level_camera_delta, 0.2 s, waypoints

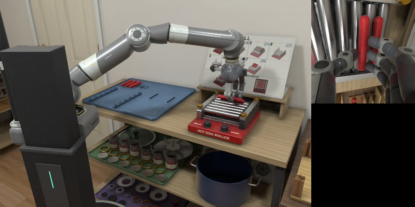R 344 486 1203, 12 97 19, 54 -23 81, 14, tips 0 -20 176, 30 17 178, 0 17 178, -30 17 178. Base. Camera 620, -2 39 92, 100 5 0

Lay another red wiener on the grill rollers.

R500514500500500500487t500508497i500497499m500495499r500496499 B500500500
